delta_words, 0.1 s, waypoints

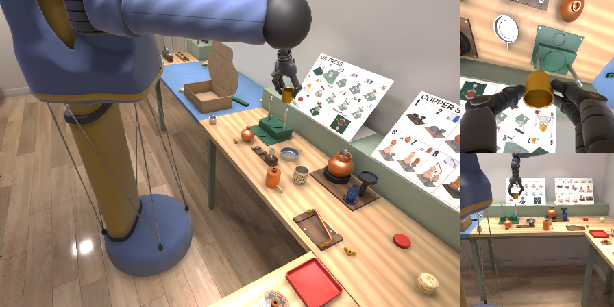R 296 491 1176, 28 93 23, -61 0 79, 46, tips 0 -34 176, 15 34 178, -15 36 178. Base. Camera 765, 3 59 81, 100 -4 0

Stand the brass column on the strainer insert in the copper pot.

R right 34 down 2 near 56 cw 5 close 14t500517495i500486497m500488498 B500500500
